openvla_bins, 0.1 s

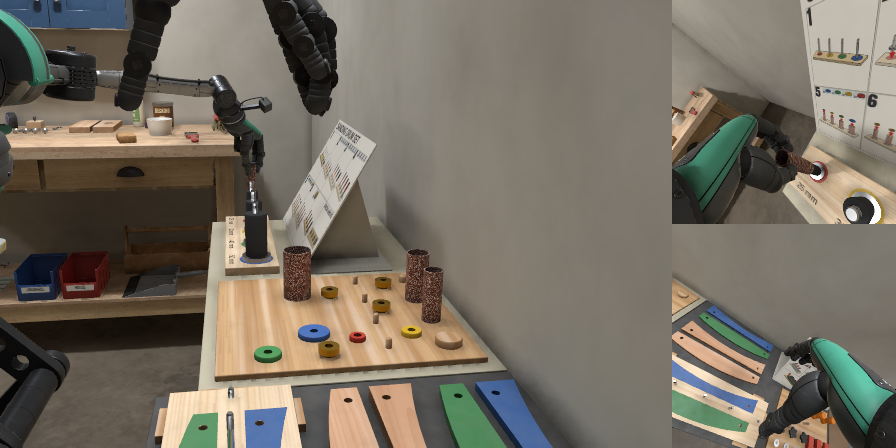R -73 -85 410, -1 96 27, 99 -2 12, 96, tips 15 -12 123, 21 106 124, 4 106 125, -13 107 122, -28 104 102. L -211 -138 1585, -2 96 29, -35 26 -90, 17, tips 16 -30 124, 24 -62 125, 6 -64 125, -10 -43 56, -22 -42 51. Base. Camera 445, 1 -96 -27

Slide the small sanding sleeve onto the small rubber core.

128 128 128 128 128 128 255 128 128 128 128 128 128 128 128 128 128 128 128 128 128 128 128 138 131 128 128 128 7 128 128 128 128 128 128 128 128 128 128 128 128 128 128 128 128 128 128
